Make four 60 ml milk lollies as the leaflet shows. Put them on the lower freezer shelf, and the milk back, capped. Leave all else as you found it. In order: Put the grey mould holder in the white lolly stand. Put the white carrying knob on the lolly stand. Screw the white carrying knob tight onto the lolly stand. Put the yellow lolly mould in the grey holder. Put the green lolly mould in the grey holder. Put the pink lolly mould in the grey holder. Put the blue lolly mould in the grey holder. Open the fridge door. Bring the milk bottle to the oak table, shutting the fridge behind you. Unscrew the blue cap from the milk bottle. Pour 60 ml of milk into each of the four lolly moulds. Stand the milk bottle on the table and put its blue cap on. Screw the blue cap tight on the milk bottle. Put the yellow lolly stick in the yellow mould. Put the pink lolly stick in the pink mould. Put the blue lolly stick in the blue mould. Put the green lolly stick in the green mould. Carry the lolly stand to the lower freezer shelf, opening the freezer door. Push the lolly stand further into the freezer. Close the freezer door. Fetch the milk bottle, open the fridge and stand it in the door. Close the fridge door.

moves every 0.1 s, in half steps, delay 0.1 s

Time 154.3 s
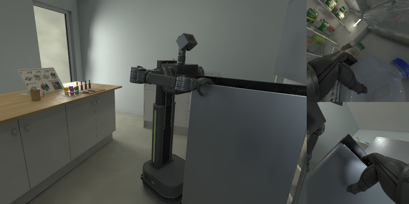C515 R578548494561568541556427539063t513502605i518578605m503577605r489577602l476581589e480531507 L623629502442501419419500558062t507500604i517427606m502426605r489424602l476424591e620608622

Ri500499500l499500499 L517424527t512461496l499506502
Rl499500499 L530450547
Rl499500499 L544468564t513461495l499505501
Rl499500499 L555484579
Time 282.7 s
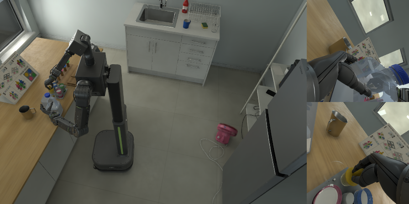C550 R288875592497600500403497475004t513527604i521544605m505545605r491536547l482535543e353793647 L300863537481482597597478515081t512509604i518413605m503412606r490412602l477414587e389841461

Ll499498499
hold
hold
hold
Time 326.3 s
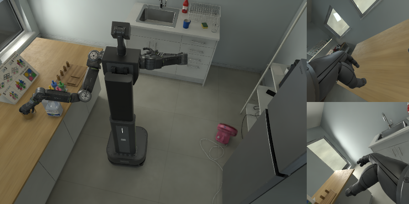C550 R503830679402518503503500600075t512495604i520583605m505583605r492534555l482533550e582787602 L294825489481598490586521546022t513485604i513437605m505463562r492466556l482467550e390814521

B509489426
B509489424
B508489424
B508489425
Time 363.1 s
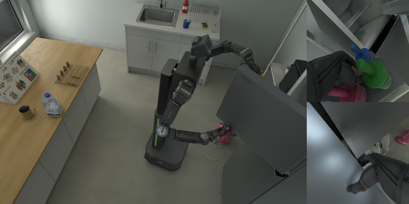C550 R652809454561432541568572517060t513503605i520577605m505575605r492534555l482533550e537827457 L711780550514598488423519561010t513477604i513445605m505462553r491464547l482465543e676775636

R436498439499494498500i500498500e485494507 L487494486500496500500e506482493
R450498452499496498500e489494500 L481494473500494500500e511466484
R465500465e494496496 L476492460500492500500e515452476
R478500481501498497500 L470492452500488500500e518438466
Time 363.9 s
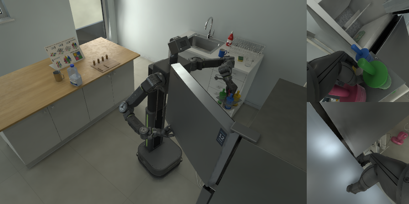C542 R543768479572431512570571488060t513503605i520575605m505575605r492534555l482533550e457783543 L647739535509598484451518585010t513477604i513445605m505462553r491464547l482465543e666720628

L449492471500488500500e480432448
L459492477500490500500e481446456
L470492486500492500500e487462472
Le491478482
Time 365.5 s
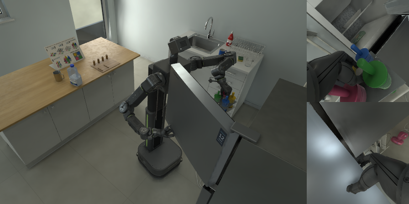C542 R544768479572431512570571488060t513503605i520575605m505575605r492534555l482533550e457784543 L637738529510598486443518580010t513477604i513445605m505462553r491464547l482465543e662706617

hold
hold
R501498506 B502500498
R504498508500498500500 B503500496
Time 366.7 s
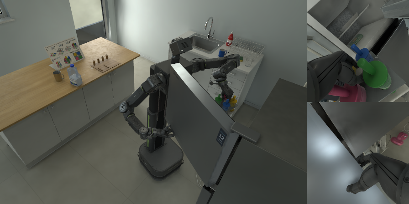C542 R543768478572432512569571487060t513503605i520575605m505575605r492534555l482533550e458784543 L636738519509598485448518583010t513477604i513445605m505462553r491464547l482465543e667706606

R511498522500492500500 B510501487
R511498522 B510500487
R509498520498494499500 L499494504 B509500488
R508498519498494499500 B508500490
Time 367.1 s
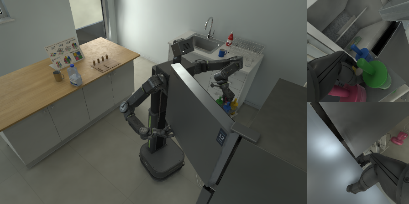C542 R543768478572432512569571488060t513503605i520575605m505575605r492534555l482533550e458784543 L636738512509598485451518585010t513477604i513445605m505462553r491464547l482465543e669706597

R506498518 B506501492
R506498515500496500500 B505501493
R504498514 B504500495
B503500497
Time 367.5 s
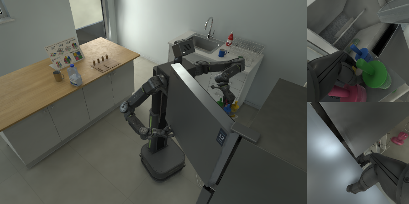C542 R543768478572431512570571487060t513503605i520575605m505575605r492534555l482533550e459784544 L635738507508598484453518587010t513477604i513445605m505462553r491464547l482465543e671705592

hold
R501498506500498500500 B501500498
R501498508 B502500497
R504498511500498500500 B504500495
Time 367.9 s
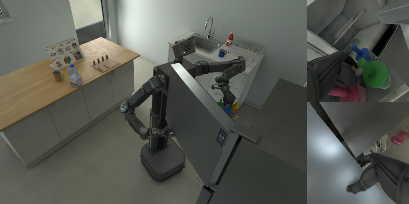C542 R543768479572431512570571488060t513503605i520575605m505575605r492534555l482533550e459784544 L635738506508598484454518587010t513477604i513445605m505462553r491464547l482465543e672705590

R506500512500496500500 B505500493
R508500512 B507501491
R509498515500494500500 B508501489
R511498519499494502500 B509500488
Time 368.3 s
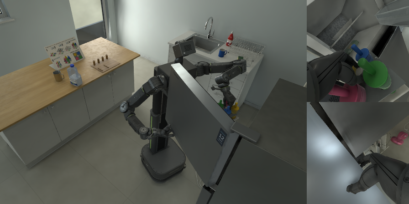C542 R543768478572431512570571488060t513503605i520575605m505575605r492534555l482533550e459784544 L634738501508598484456518588010t513477604i513445605m505462553r491464547l482465543e673706584

R511498522499494502500 B510500488
R510500523500494500500 B510501487
R510500523500494500500 B510501486
R510498523498492499500 B510501487
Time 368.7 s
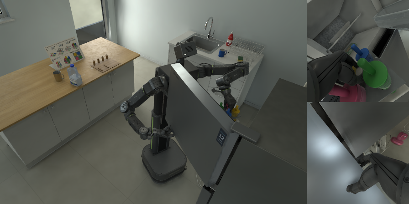C542 R543768478572432512569571488060t513503605i520575605m505575605r492534555l482533550e459784544 L633738495507598484459518590010t513477604i513445605m505462553r491464547l482465543e675706578

R511498522 Lt500488497 B509500488
R511498519500494500500 B508500489
R508498519500494500500 B508501490
R506498518 B507501491
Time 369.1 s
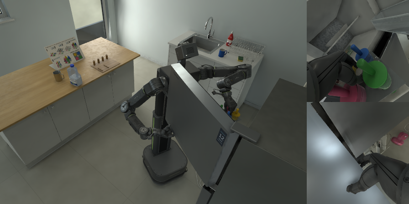C542 R543768478572432512569571487060t513503605i520575605m505575605r492534555l482533550e460784544 L632738489507598484463518591011t512477605i513445605m505462553r491464547l482465543e676705569

R506498515500496500500 B505500493
R504498511 B504500495
R501498508
B501500499
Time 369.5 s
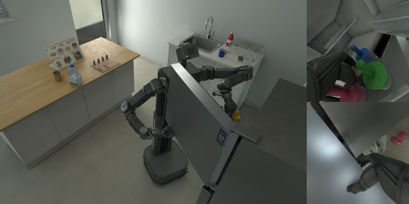C542 R543768479572432512569571488060t513503605i520575605m505575605r492534555l482533550e460784545 L631738485506598483465518592011t512477605i513445605m505462553r491464547l482465543e677705564

R502498507500498500500 B501500498
R504498511 B503500495
R506500512500496500500 B505500493
R507500513500496500500 B507501491
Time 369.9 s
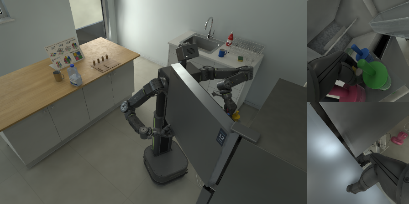C542 R543768479572432512569571488060t513503605i520575605m505575605r492534555l482533550e460784545 L630738484506598483465518592011t512477605i513445605m505462553r491464547l482465543e677705563

R509500515500494500500 B509501489
R511498519500494500500 B510501488
R511498522498494499500 B510500487
R511498522497494500500 B509500487
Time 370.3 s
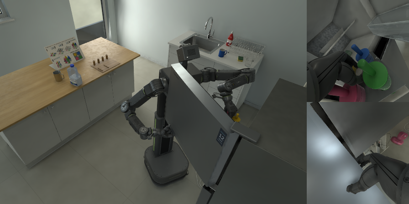C542 R543768478572431511569571488060t513503605i520575605m505575605r492534555l482533550e460784545 L629738477505598483469518593011t512477605i513445605m505462553r491464547l482465543e678706553

R508500522499494502500 B509501488
R508500519500494500500 B508501489
R509498518500494500500 B507500491
R507498513 B505500494
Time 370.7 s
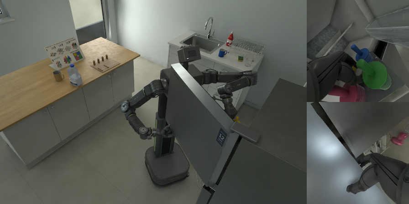C542 R543768479572432512569571487060t513503605i520576605m505575605r492534555l482533550e461784545 L627738472505598483472518594011t512477605i513445605m505462553r491464547l482465543e679705548

R504498511 B503500496
hold
hold
Lt502487496
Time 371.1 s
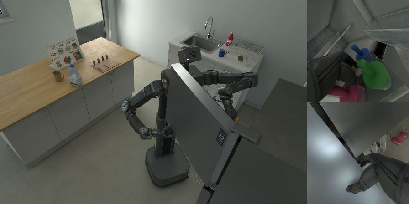C542 R543768479572432512569571488060t513503605i520576605m505575605r492534555l482533550e461784545 L626738469505598483473518595011t512477605i513445605m505462553r491464547l482465543e679705544

hold
hold
hold
hold
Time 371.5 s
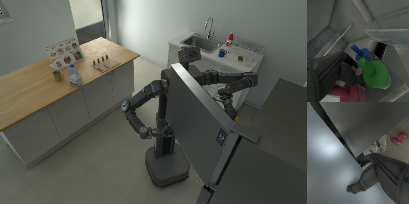C542 R543768479572432512569571488060t513503605i520576605m505575605r492534555l482533550e461784545 L626738469505598483473518595010t513477604i513445605m505462553r491464547l482465543e679706545

hold
hold
hold
hold
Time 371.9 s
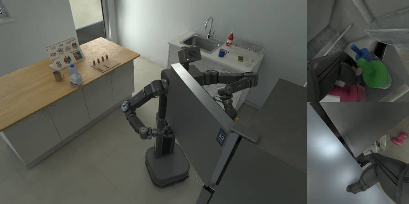C542 R543768479572432512569571488060t513503605i520576605m505575605r492534555l482533550e461784545 L626738469505598483473518595010t513477604i513445605m505462553r491464547l482465543e679706545

L503496497
L506496489e496492499
L513496477e493484499
L519496464502500501500e490476497
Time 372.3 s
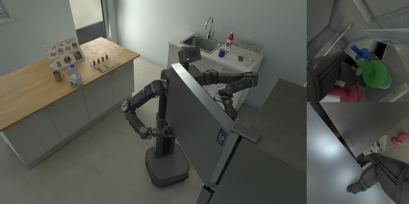C542 R543768479572432512569571488060t513503605i520576605m505575605r492534555l482533550e461784545 L626738468505598483473518595010t513477604i513445605m505462553r491464547l482465543e678705544

L525498450e485470493
L529500441503502500500e480468489
L533498437503502500500e481482482
L534498435e482494475
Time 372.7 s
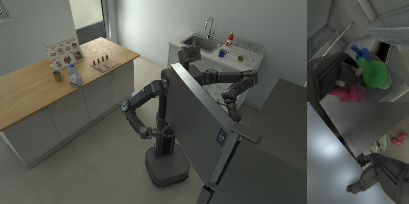C542 R543768479572432512569571488060t513503605i520576605m505575605r492534555l482533550e461783545 L630739460504599485474516595010t513477604i513445605m505462553r491464547l482465543e676701543

L532498435502500501500e481502469
L530498434e479506465
L524498435e479516460
L522498435
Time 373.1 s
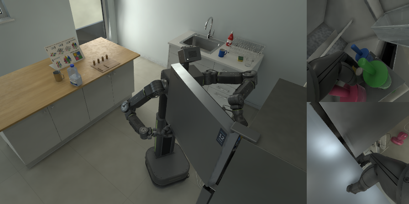C542 R543768479572432512569571488060t513503605i520576605m505575605r492534555l482533550e461784545 L636740448504599487474514596010t513477604i513445605m505462553r491464547l482465543e673700538

L520498434
L518498433
L517498434
L517500434
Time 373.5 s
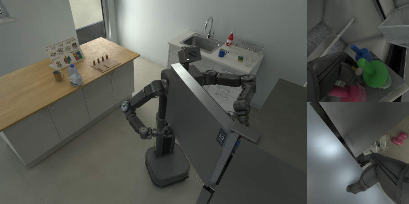C542 R543768479572432512569571488060t513503605i520576605m505575605r492534555l482533550e461784545 L640740435503599487474513596010t513477604i513445605m505462553r491464547l482465543e669703531

L519498435t500488497
L519498435
L517498441
L513502449
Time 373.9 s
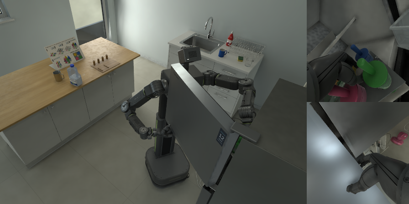C542 R543768479572432512569571488060t513503605i520576605m505575605r492534555l482533550e461784546 L643741423503599487474513596010t513477605i513445605m505462553r491464547l482465543e662707523

L510504462
L507504475
L503508490
L501508498
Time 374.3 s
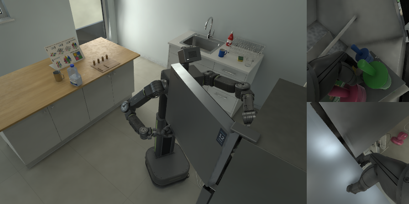C542 R543768479572432512569571488060t513503605i520576605m505575605r492534555l482533550e461784546 L645743414503599487474514596010t512477605i513445605m505462553r491464547l482465543e655710516

L500508503
L501506506e497500497
L501504506e497500497
Le497500497
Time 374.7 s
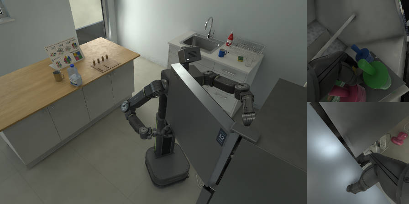C542 R543768479572432512569571488060t513503605i520576605m505575605r492534555l482533550e461784546 L646745414504599486474514595010t512477605i513445605m505462553r491464547l482465543e655711516

L499498504
hold
hold
L499502504t501494499i501505499
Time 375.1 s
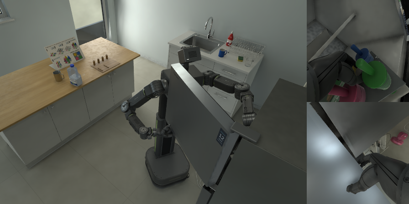C542 R543768479572432512569571488060t513503605i520576605m505575605r492534555l482533550e461784546 L646745414504599486474514595010t512477605i513445605m505462553r491464547l482465543e655711516

Lt501500500i500501500
Lt500501500i500499500
L500500503t500502500i500499500
Lt500503500i500498500
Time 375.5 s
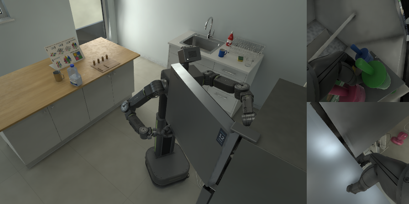C542 R543768479572432512569571488060t513503605i520576605m505575605r492534555l482533550e461784545 L646745414504599486474514595013t512478605i513443606m505462553r491464547l482465543e655711516

Lt500503500i500498500
Lt500505500i500496500m500501504r500500502l500502502
Lm500500505r500501503l500501502
Lm500500505r500502506l501502505
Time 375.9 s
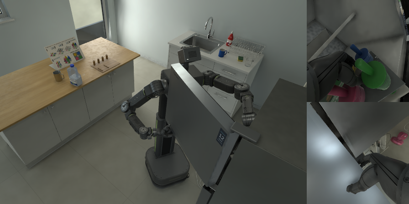C542 R543768479572432512569571488060t513503605i520576605m505575605r492534555l482533550e461784545 L645745414504599486474514595018t512482605i513440606m505463555r491464548l481466544e655711516

Lt501501500i500499500m500500505l500500503
Li500499500m500500504r500500503l500500502
Lm500500503r500500502l500500501
Lm500500502l501500501
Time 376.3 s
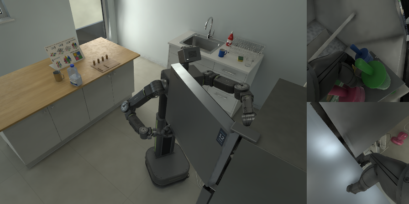C542 R543768479572432512569571488060t513503605i520576605m505575605r492534555l482533550e461784545 L646745414504599486474514595020t513484605i513438606m505463561r491466553l481466548e655711516

Lr500500502l501500501
Ll500500501
Ll500500501
hold
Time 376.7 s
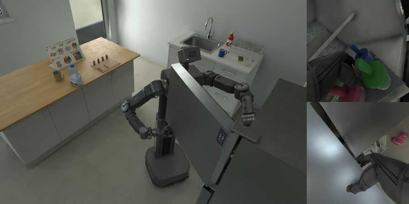C542 R543768479572432512569571488060t513503605i520576605m505575605r492534555l482533550e461784545 L646745414504599486474514595021t513484605i513438606m505463562r491466555l482467549e655711516

hold
hold
L502498504
L503498505
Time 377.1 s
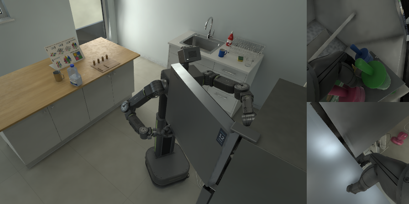C542 R543768479572432512569571488060t513503605i520576605m505575605r492534555l482533550e461784545 L646745414504599486474514595021t513484605i513438606m505463562r491466556l482467549e655711516

hold
hold
hold
L502492504
